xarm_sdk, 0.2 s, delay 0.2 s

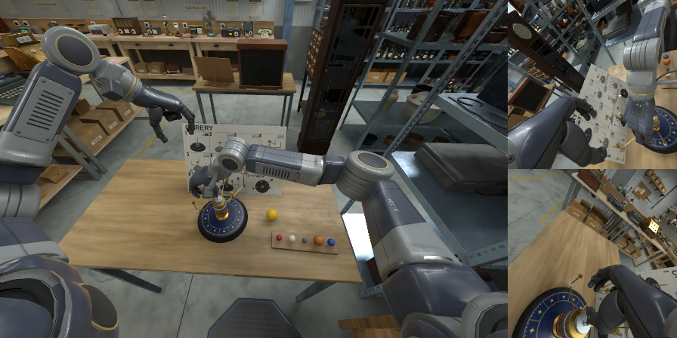R 442 182 999, 0 0 -100, 27 96 0, 34, tips 8 28 120, 24 77 125, 6 78 125, -10 40 66, -21 39 59. L 514 245 1201, 0 1 -100, -64 77 0, 58, tips 15 -10 125, 24 -83 125, 6 -84 126, -10 -40 66, -21 -39 60. Base. Camera 117 9 1484, 69 3 -73, 4 -100 0
right.set_servo_cartesian([441.9, 182.0, 999.2, -180.0, 0.0, 164.6])
right.set_gripper_position(304)
right.move_thumb(7.8, 28.2, 120.4)
right.move_index(23.7, 77.5, 125.3)
right.move_middle(5.9, 77.6, 125.4)
right.move_ring(-9.8, 40.4, 66.0)
right.move_little(-21.1, 39.5, 59.2)
left.set_servo_cartesian([514.3, 244.6, 1201.0, 179.8, 0.3, -140.3])
left.set_gripper_position(516)
left.move_thumb(15.3, -10.1, 124.5)
left.move_index(24.0, -83.2, 125.3)
left.move_middle(6.4, -83.6, 125.7)
left.move_ring(-9.8, -39.9, 66.1)
left.move_little(-21.4, -38.8, 59.5)
base.move(0.0, 0.0, 0.0)

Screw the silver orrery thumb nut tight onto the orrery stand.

right.set_servo_cartesian([435.3, 171.1, 991.8, -179.9, -0.2, 166.0])
right.set_gripper_position(331)
right.move_thumb(15.0, 20.8, 124.8)
right.move_index(23.7, 72.5, 125.3)
right.move_middle(6.0, 72.6, 125.4)
right.move_ring(-9.8, 40.4, 66.1)
right.move_little(-21.6, 39.5, 58.6)
left.set_servo_cartesian([513.5, 243.1, 1201.7, 179.8, 0.3, -140.3])
left.set_gripper_position(519)
left.move_thumb(15.4, -10.1, 124.4)
left.move_index(24.0, -83.4, 125.3)
left.move_middle(5.9, -83.7, 125.6)
left.move_ring(-9.9, -39.9, 65.6)
left.move_little(-21.1, -39.2, 59.5)
base.move(-0.5, -0.3, 0.0)
